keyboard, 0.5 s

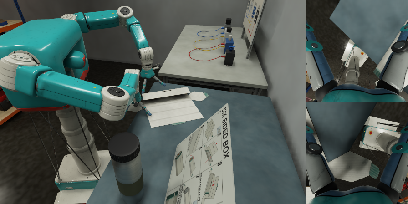R -119 640 767, -5 100 -1, -86 -4 52, 126, tips 0 -105 99, 104 0 100, 0 104 100, -105 0 99. L -43 606 971, 2 100 7, 96 0 -28, 126, tips 0 105 99, 104 0 100, 0 -104 100, -105 0 99. Base. Camera 1430, -1 60 80, 100 2 0

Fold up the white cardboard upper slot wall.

L> a11 f1 w47
